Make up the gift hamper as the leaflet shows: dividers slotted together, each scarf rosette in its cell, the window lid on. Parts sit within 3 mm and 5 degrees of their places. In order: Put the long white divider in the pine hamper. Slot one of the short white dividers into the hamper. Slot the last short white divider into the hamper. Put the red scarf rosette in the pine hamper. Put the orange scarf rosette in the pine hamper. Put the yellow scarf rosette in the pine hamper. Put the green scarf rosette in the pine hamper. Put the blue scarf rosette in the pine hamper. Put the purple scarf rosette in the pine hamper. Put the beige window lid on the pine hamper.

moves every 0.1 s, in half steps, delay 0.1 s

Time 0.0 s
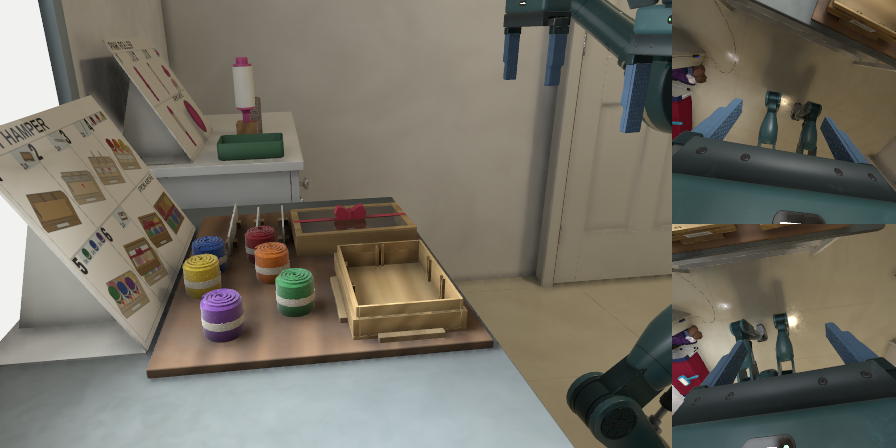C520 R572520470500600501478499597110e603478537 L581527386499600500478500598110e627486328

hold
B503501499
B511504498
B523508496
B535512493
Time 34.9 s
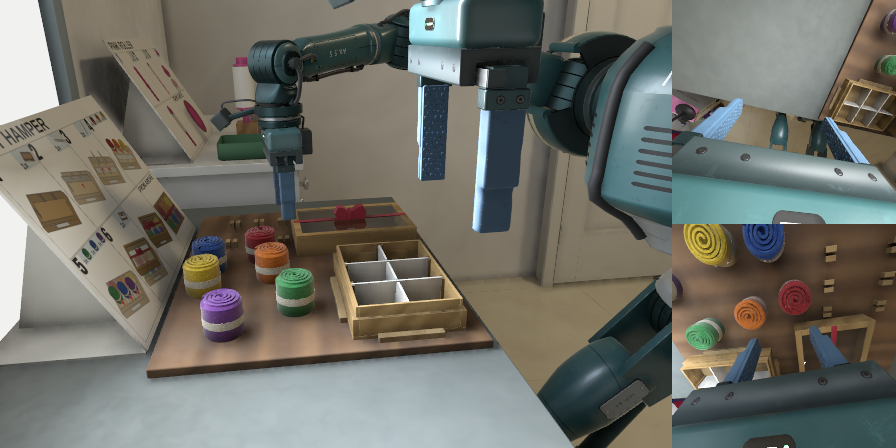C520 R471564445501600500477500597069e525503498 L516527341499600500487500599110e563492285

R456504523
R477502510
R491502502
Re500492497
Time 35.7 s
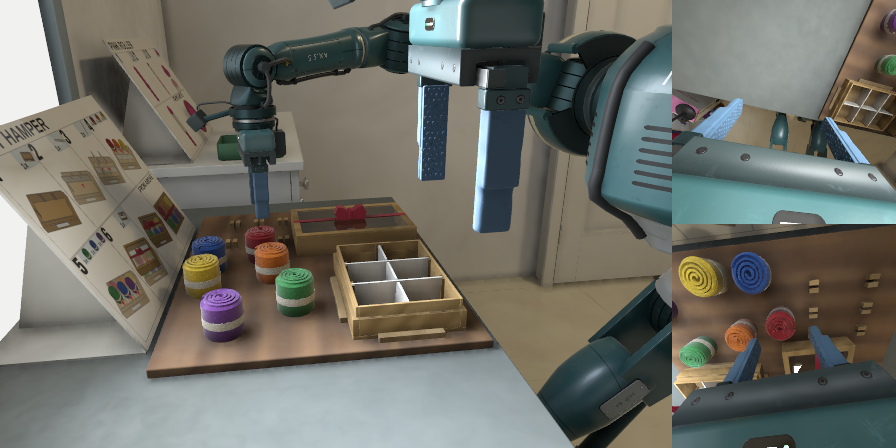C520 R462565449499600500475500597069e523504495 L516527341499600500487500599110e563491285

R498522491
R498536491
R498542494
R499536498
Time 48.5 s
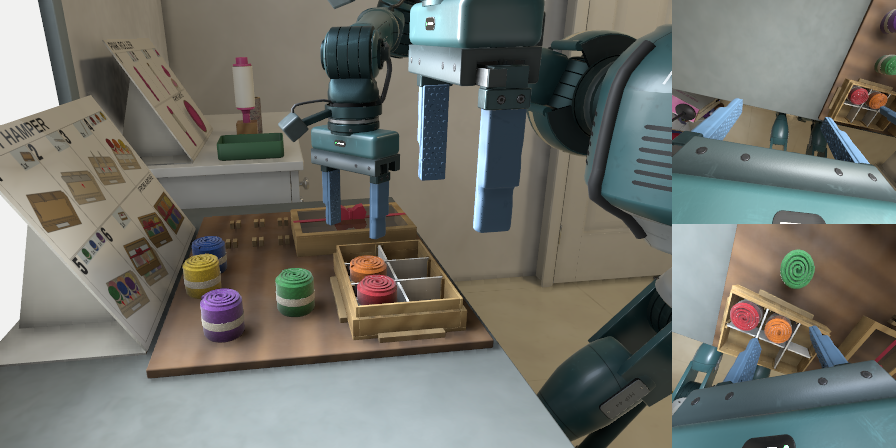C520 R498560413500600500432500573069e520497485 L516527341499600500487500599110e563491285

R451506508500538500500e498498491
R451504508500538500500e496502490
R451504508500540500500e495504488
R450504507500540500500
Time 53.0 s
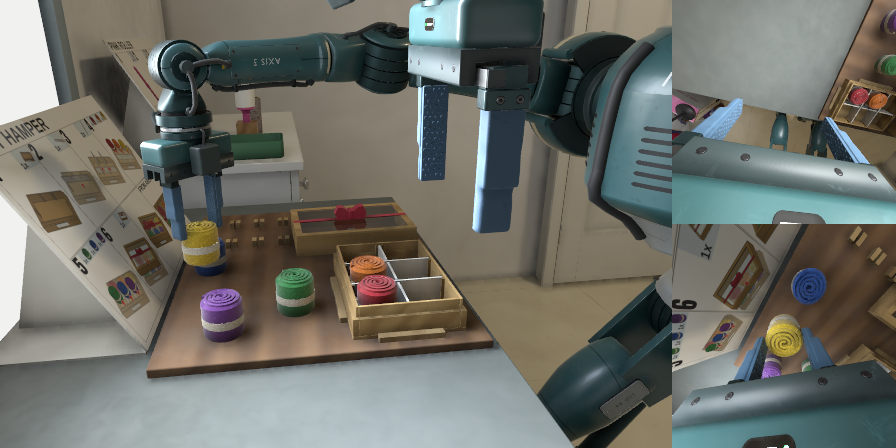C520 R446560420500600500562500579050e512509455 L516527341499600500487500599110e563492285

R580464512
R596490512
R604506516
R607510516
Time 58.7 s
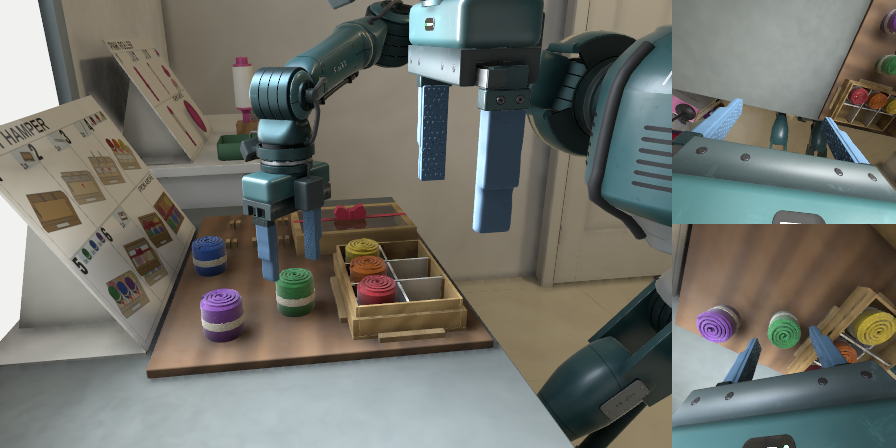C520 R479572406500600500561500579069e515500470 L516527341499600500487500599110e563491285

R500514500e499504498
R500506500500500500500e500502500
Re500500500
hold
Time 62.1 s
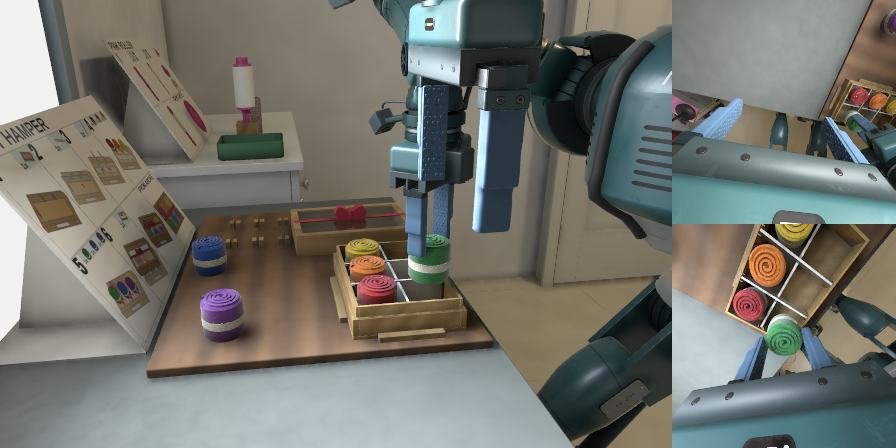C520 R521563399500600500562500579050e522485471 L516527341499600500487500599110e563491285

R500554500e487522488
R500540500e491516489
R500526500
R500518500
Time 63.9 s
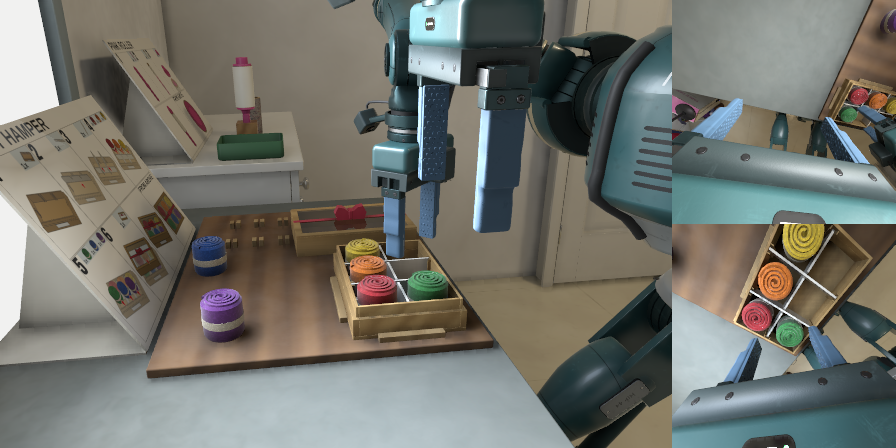C520 R514561402499600500562501579069e522487475 L516527341499600500487500599110e563492285

R405506546e497524527
R405506546500500500500e496524520
R405506546
R405508549
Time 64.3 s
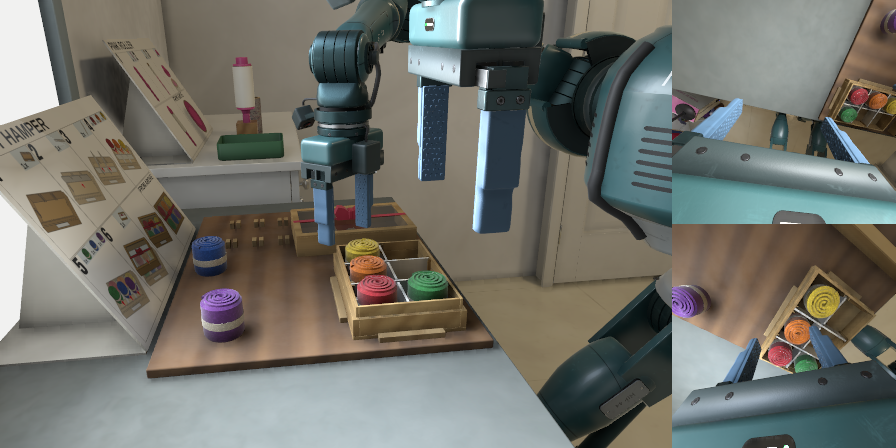C520 R493562412500600500562500579069e522492481 L516527341499600500487500599110e563492285

R405508549
R403506547
R405506546
R406506545
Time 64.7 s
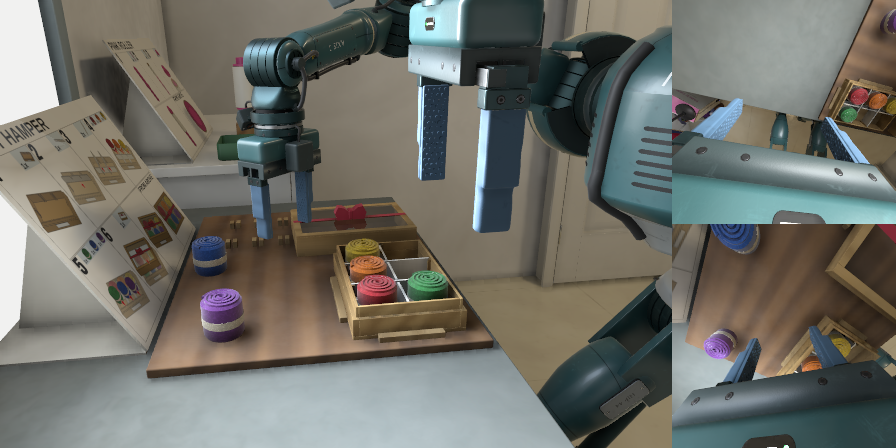C520 R473563423501600500562500579069e519498481 L516527341499600500487500599110e563492285

R405508546
R408508543
R419506538
R437504528
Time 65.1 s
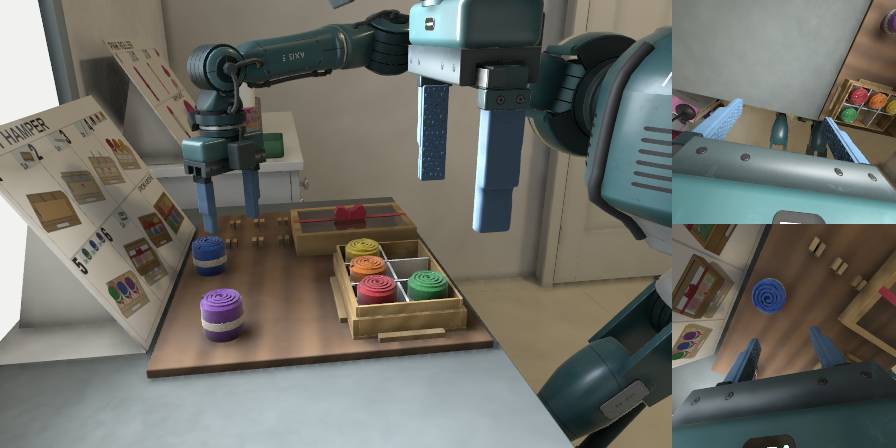C520 R453565433501600500562500579069e515504475 L516527341499600500487500599110e563492285

R461502516
R481500506
hold
hold
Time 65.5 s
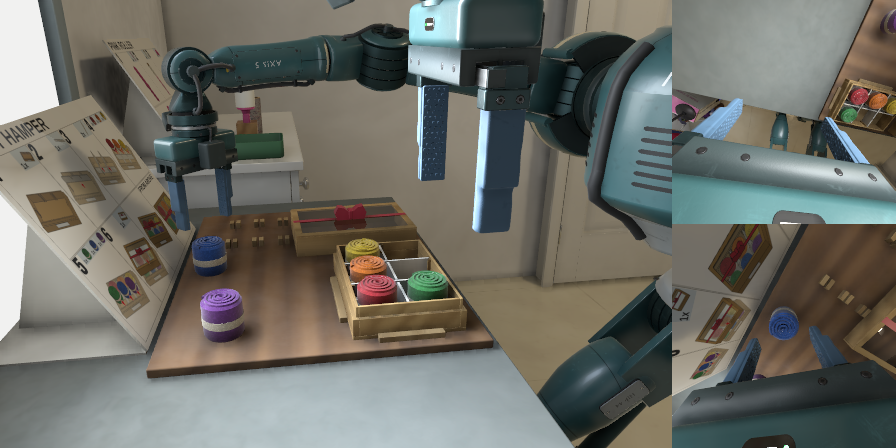C520 R443565438500600500562500579069e513509467 L516527341499600500487500599110e563492285

hold
hold
R498512501
R498524501
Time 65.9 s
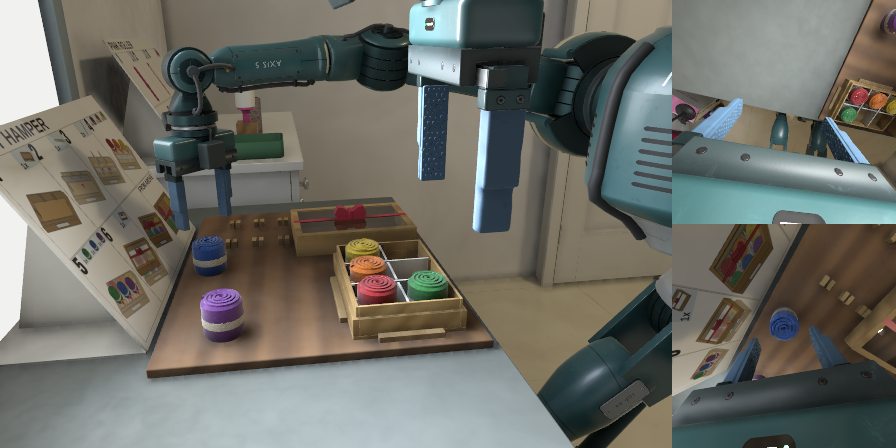C520 R443565437500600500562500579069e513509467 L516527341499600500487500599110e563492285

R500536500
R500542500
R500538500
R500524500500500500475
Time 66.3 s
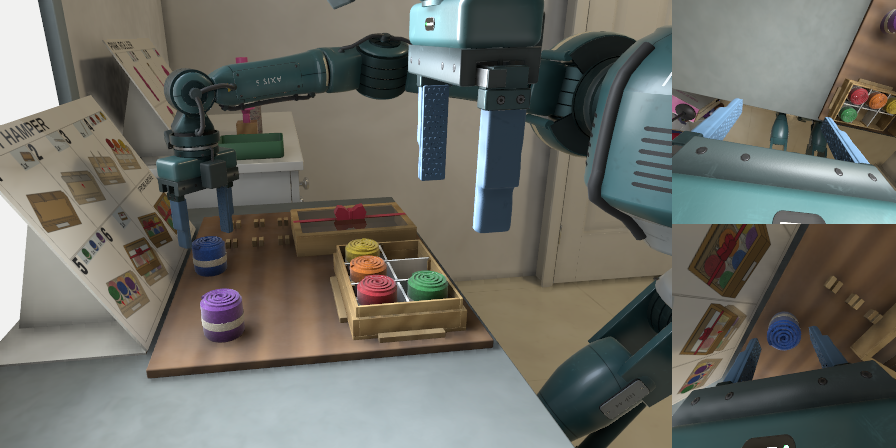C520 R443573438500600500562500579069e512512467 L516527341499600500487500599110e563492285

R500512500
R500506500
hold
hold
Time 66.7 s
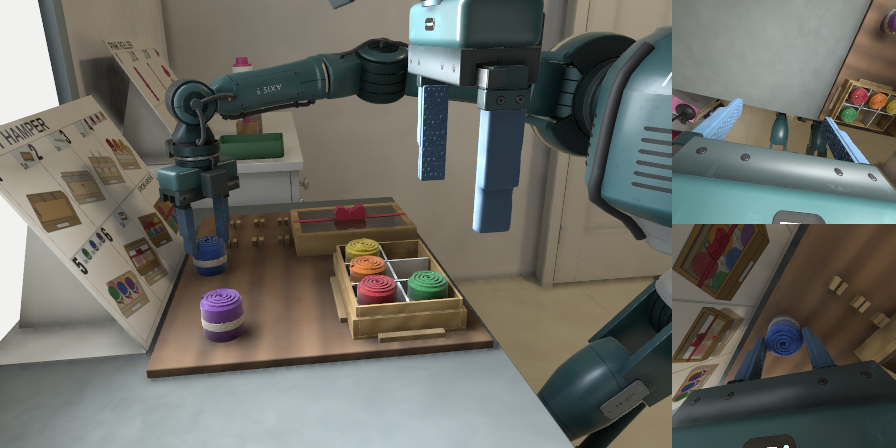C520 R443576438500600500562500579050e512514467 L516527341499600500487500599110e563492285

hold
hold
R500500500500500500490
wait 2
R500482500
R500460500e505472496
R502432499e506462495
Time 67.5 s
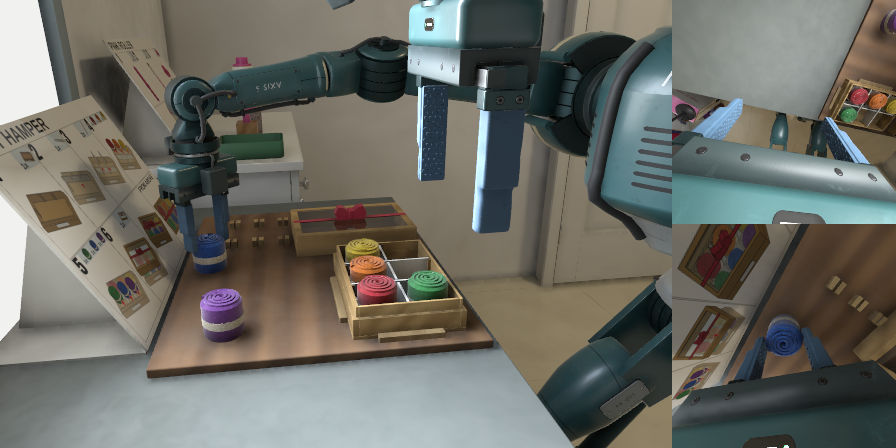C520 R443573438500600500562500579050e512513467 L516527341499600500487500599110e563492285

R509416498
R533418489
R562434480
R584464474
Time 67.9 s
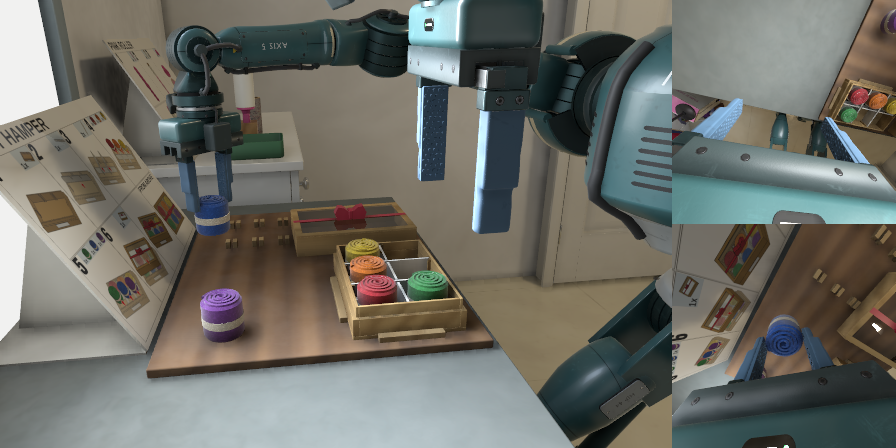C520 R448557436500600501562500579050e514504469 L516527341499600500487500599110e563491285

R597492471
R601504470e530472556
R601506470e527474543
R603508469e523480536
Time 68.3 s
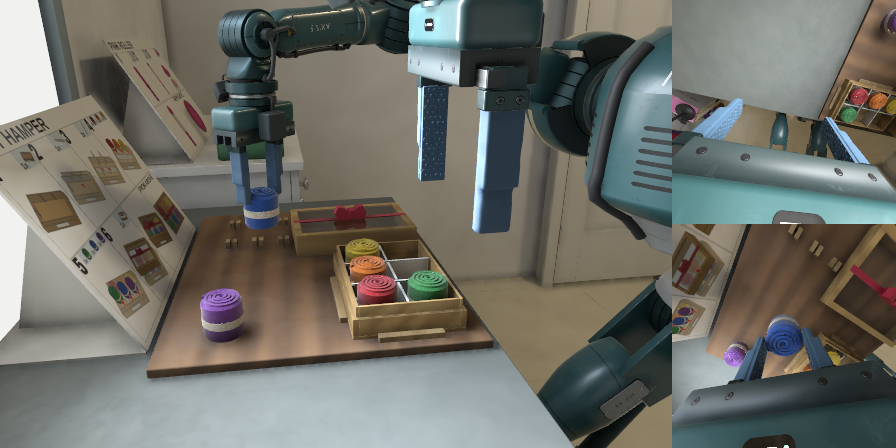C520 R468554430499600501562500579050e520495483 L516527341499600500487500599110e563492285

R604508467e519484528
R603508469e518484521
R603508469e516484515
R600508468e512482505
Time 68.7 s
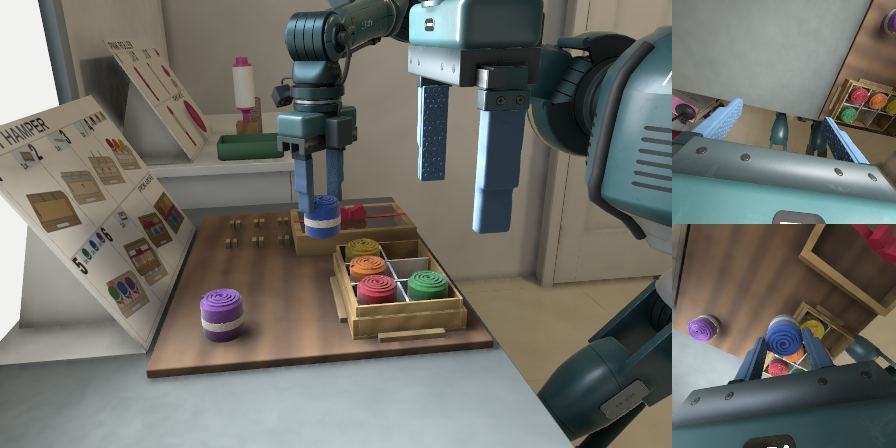C520 R490556423499600500562500579050e525491489 L516527341499600500487500599110e563492285

R600506468
R596506470
R587506472
R565506480
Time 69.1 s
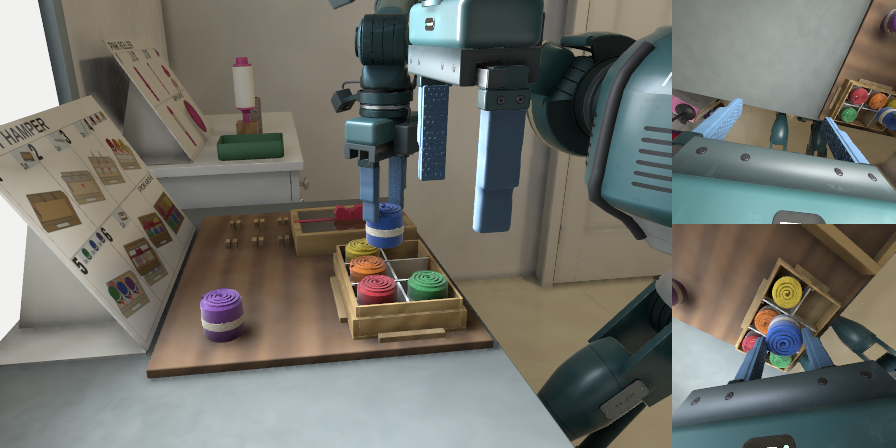C520 R511557417499600500562500579050e527487489 L516527341499600500487500599110e563492285

R542504487
R520502493
hold
R500500500
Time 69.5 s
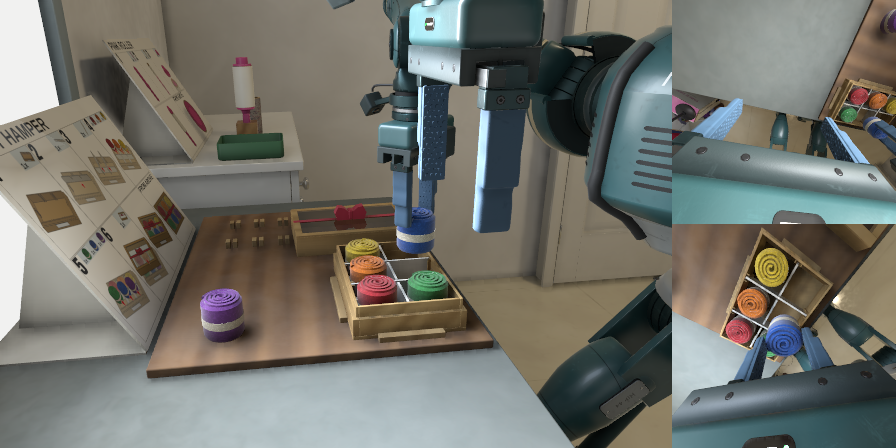C520 R519558414500600500562500579050e527486487 L516527341499600500487500599110e563492285

hold
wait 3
R501514502e499498498
R501532502e493506495
R500550500e488516492
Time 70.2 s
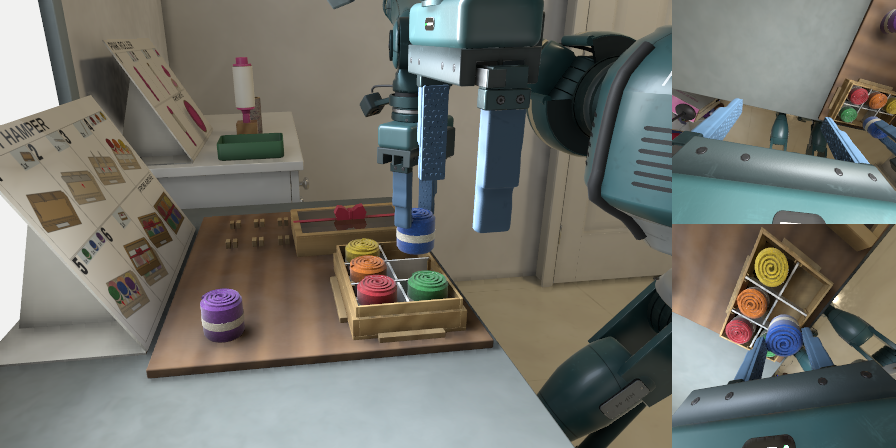C520 R519559414500600500562500579050e527486487 L516527341499600500487500599110e563491285

R500558500e484522490
R500552500e485520492
R500540500
R500528500
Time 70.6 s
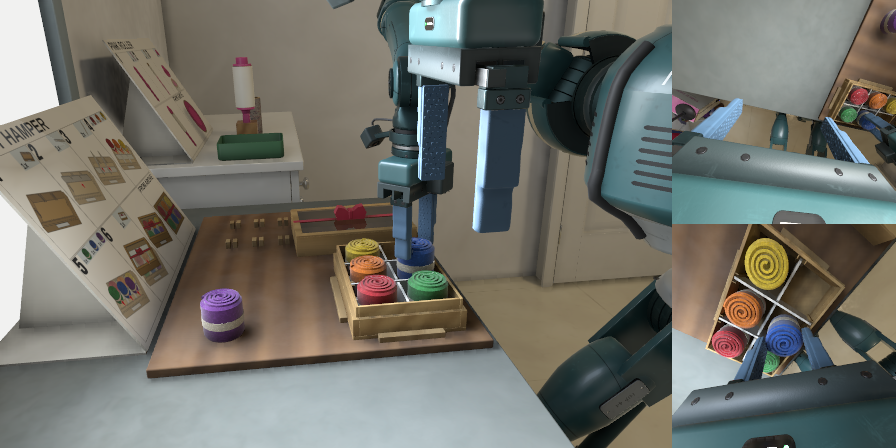C520 R519570414500600500562500579050e524490485 L516527341499600500487500599110e563491285

R500518500
hold
R500502500500500500511
hold
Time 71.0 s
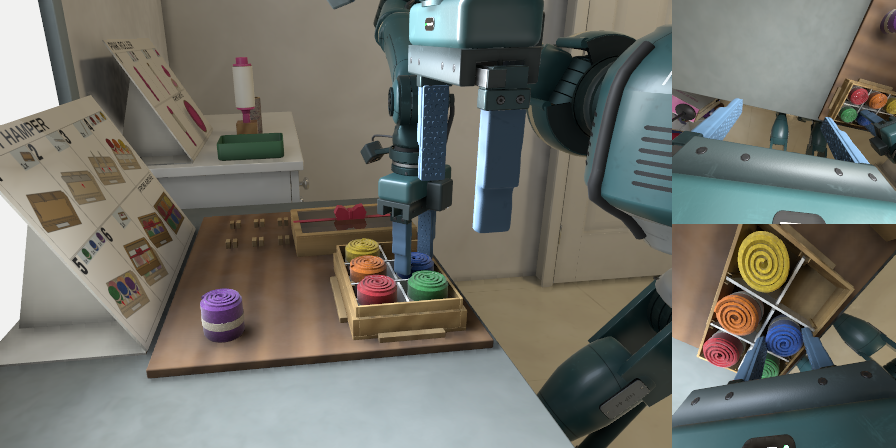C520 R519575414500600500562500579050e523492484 L516527341499600500487500599110e563491285

hold
hold
hold
hold
R500482500
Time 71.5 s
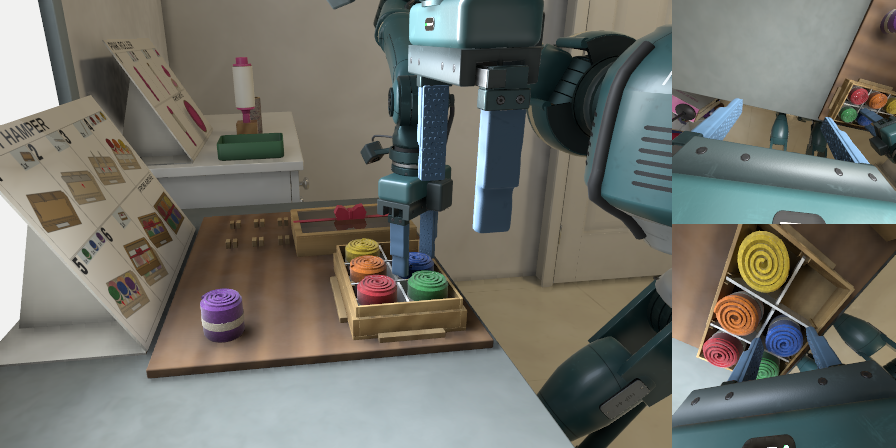C520 R519575414500600500562500579061e523492484 L516527341499600500487500599110e563491285

R499460498
R483438493
R464430486500500500508
R436456476e497490479
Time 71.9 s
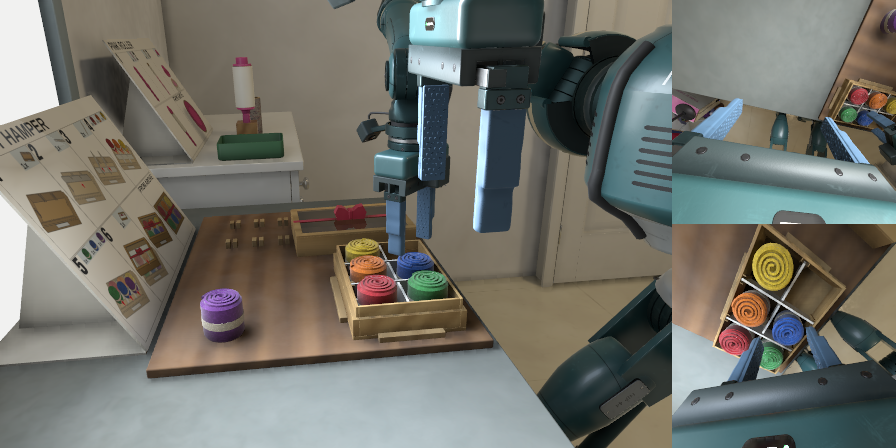C520 R517565413500600500562500579061e525489485 L516527341499600500487500599110e563491285

R412486466e482504458
R399504463e472518450
R396508463e471524446
R398510462e473528441
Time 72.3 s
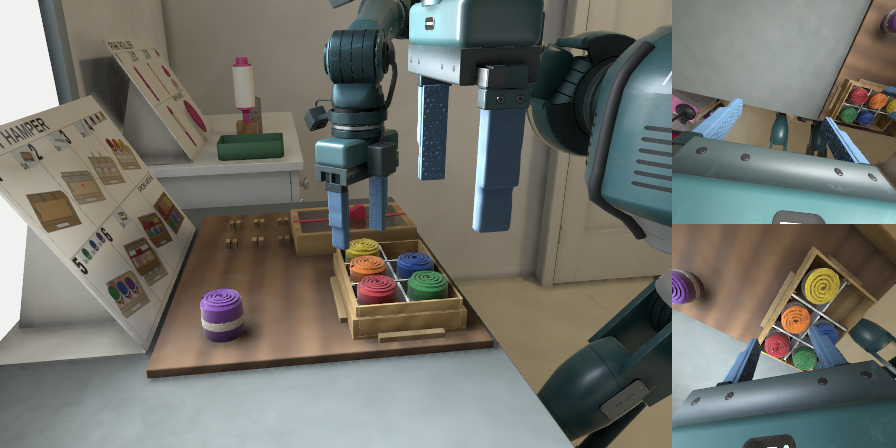C520 R498561407500600500562499579069e521490478 L516527341499600500487500599110e563491285

R398510462498500501500e474532437
R398510462e476536430
R398510462e480540422
R405510464e484542415
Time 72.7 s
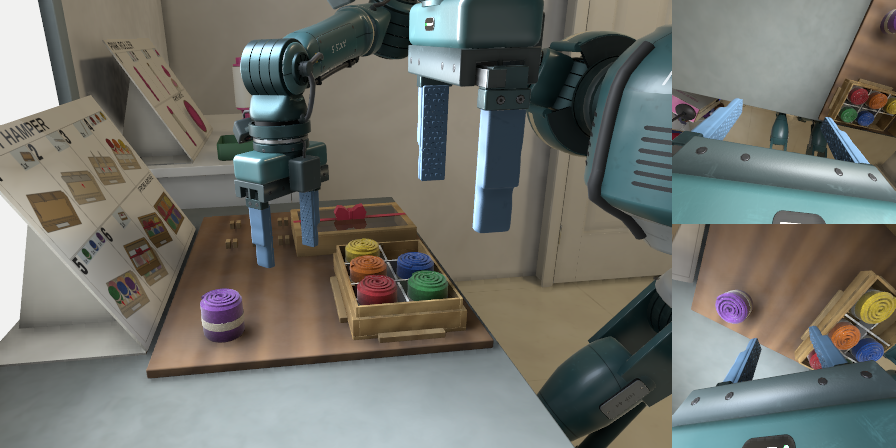C520 R476563398501600500562500579069e516496464 L516527341499600500487500599110e563491285

R411510468e490542410
R432508477
R456506486
R478504493
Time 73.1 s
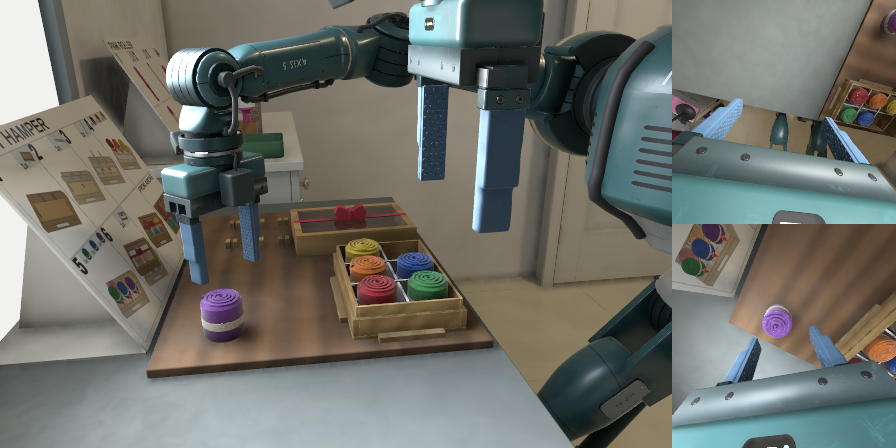C520 R460565392501600500562500579069e514505446 L516527341499600500487500599110e563491285

hold
hold
hold
hold
R499512498
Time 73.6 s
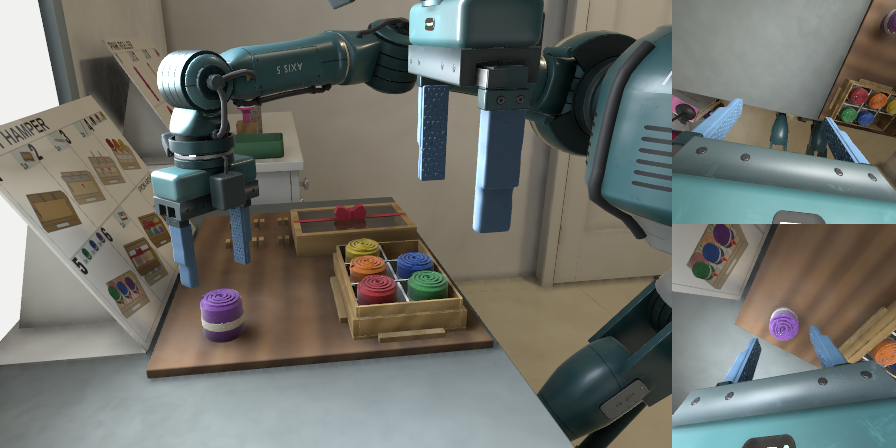C520 R458565392500600500562500579069e514507442 L516527341499600500487500599110e563491285

R497524500
R498536501
R498542501
R500536500
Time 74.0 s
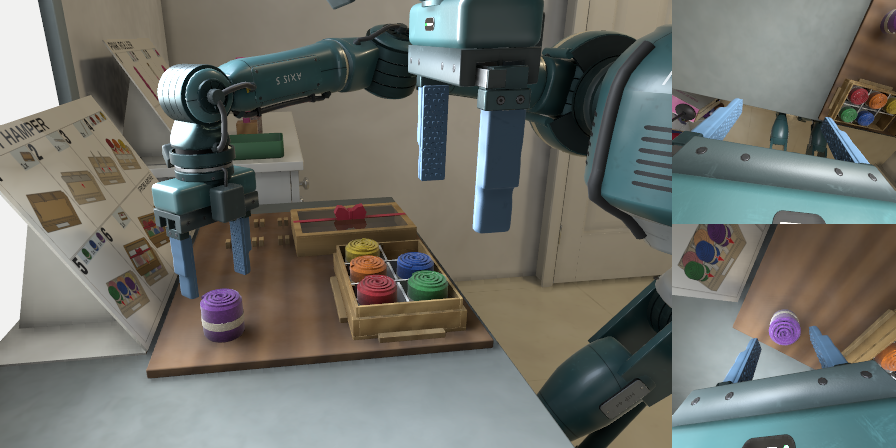C520 R457570392500600500562500579069e513509442 L516527341499600500487500599110e563491285

R502524499500500500475
R500512500
hold
hold
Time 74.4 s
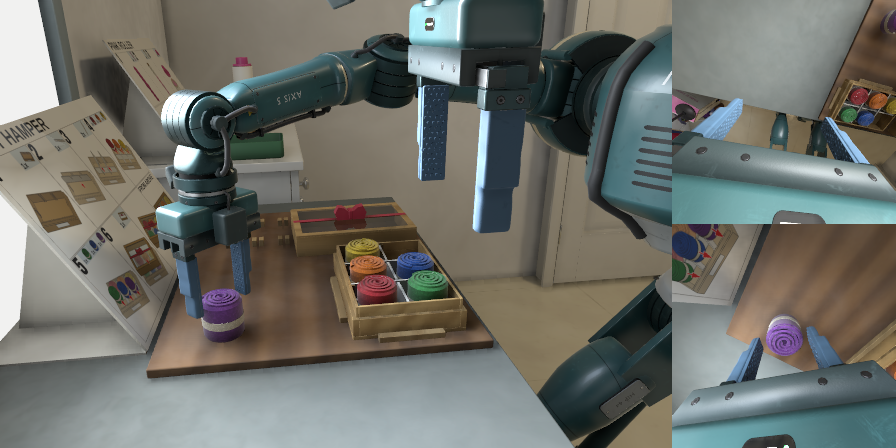C520 R458575392500600500562500579058e513512443 L516527341499600500487500599110e563491285

hold
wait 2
R502500499500500500490
hold
hold
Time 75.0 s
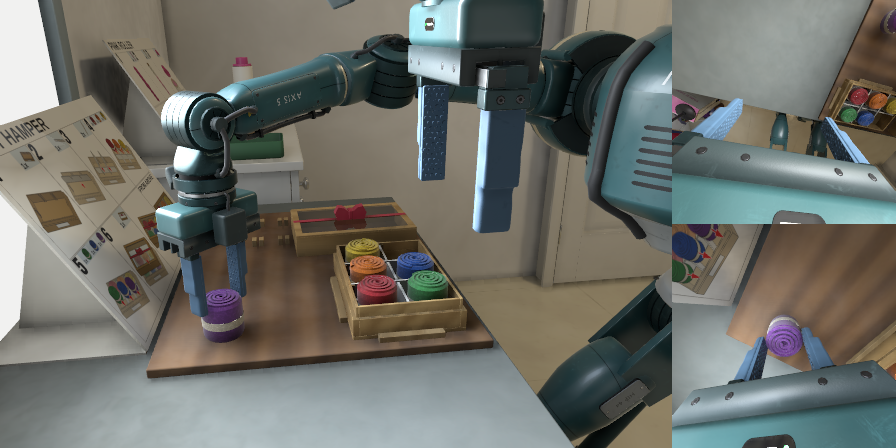C520 R458575392500600500562500579049e513512443 L516527341499600500487500599110e563491285

hold
R498482501
R500460500
R503430500
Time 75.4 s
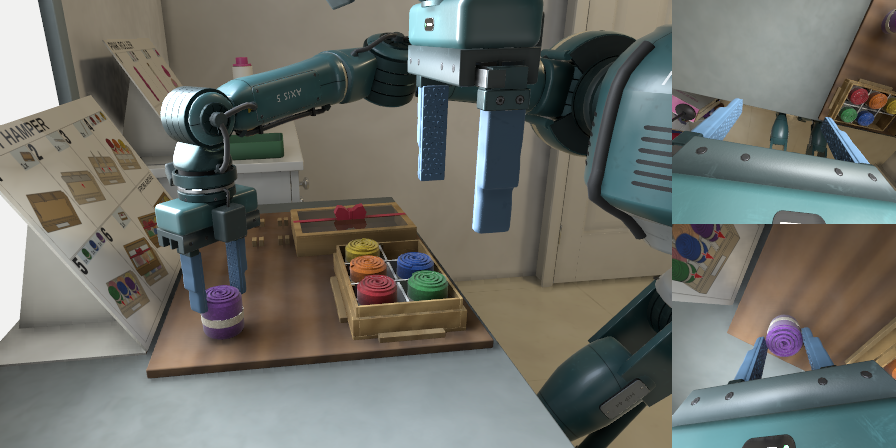C520 R457573392500600500562500579049e513512443 L516527341499600500487500599110e563491285

R508412506
R533418522
R558440537
R577470552e513444603
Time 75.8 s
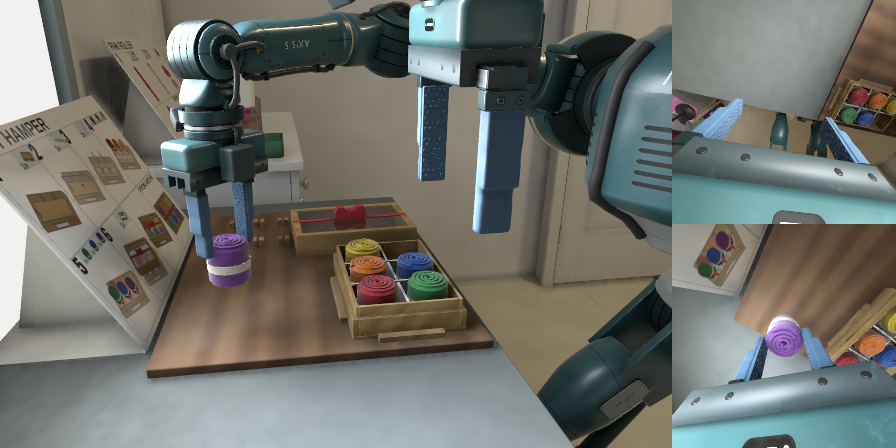C520 R462556395499600500562501579049e514502447 L516527341499600500487500599110e563491285

R590494557
R594506559
R594508559
R591508559
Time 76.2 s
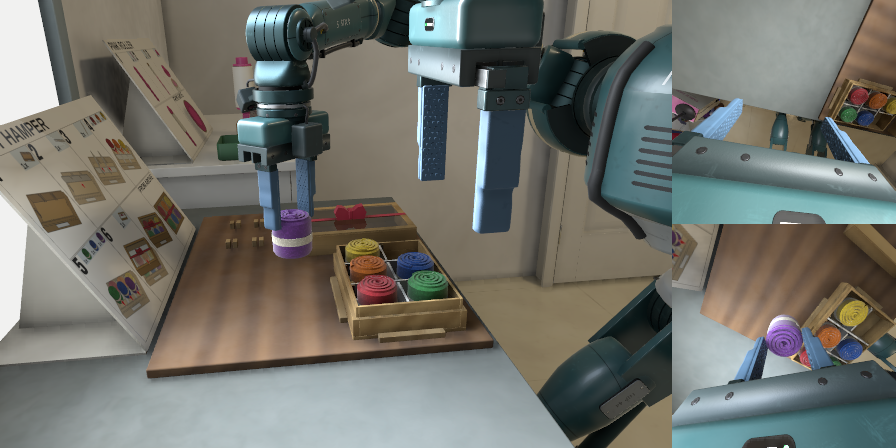C520 R481555407499600500562501579049e518492470 L516527341499600500487500599110e563491285

R591510559e534484579
R592510560e539486575
R594510559e540492574
R588508556502498499500
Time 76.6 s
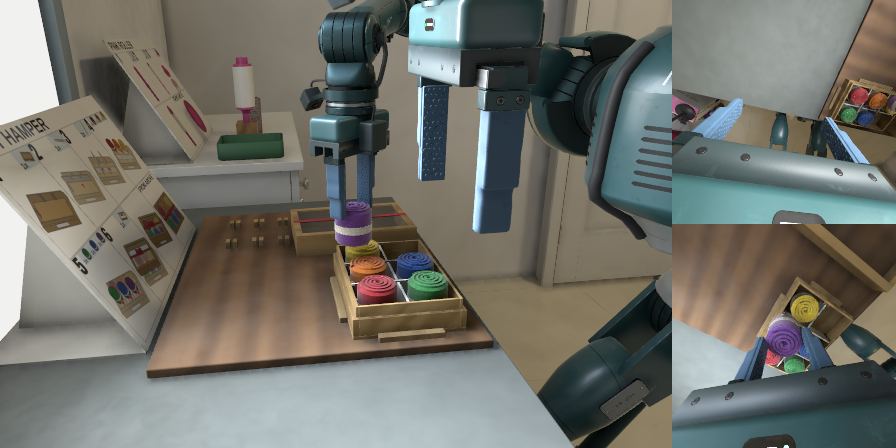C520 R501556419499600499562501579049e526489488 L516527341499600500487500599110e563492285

R579508551
R560508538
R539506527
R519504513
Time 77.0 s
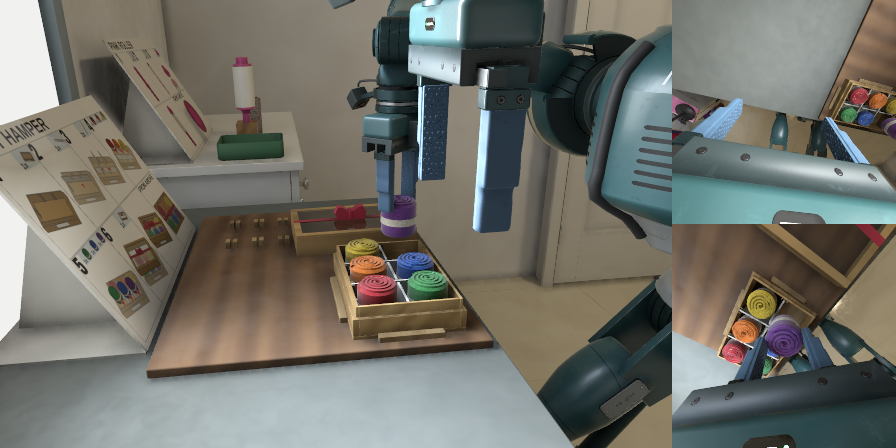C520 R516558429499600500561501579049e533489500 L516527341499600500487500599110e563491285

hold
R500500500
hold
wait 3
R500514500
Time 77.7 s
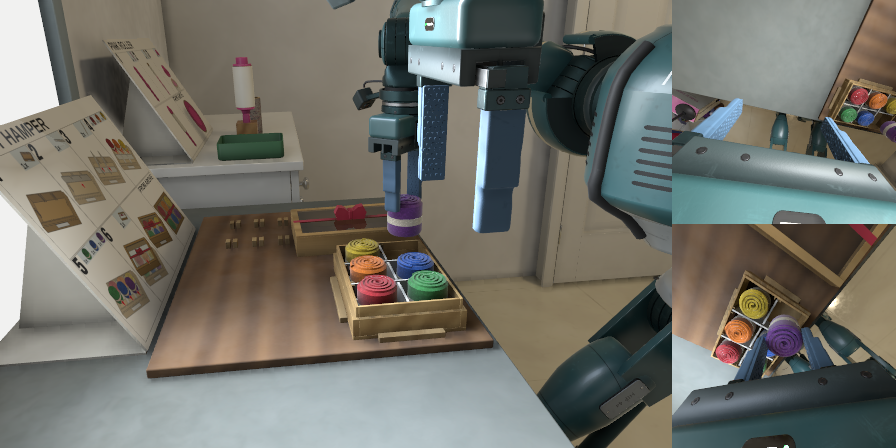C520 R517558430500600500561500579049e534490502 L516527341499600500487500599110e563491285

R501532502
R501550502e490512495
R500558500
R502550499
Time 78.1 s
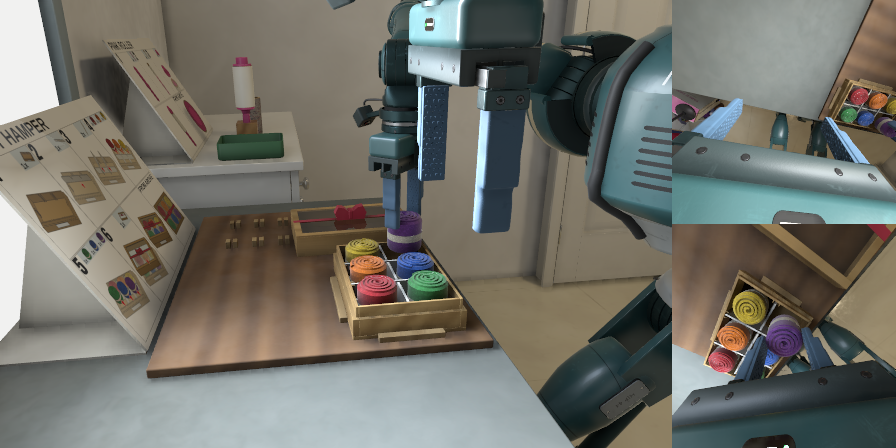C520 R517566430500600500561500579049e533492502 L516527341499600500487500599110e563491285

R500538500
R500528500
R500518500
hold
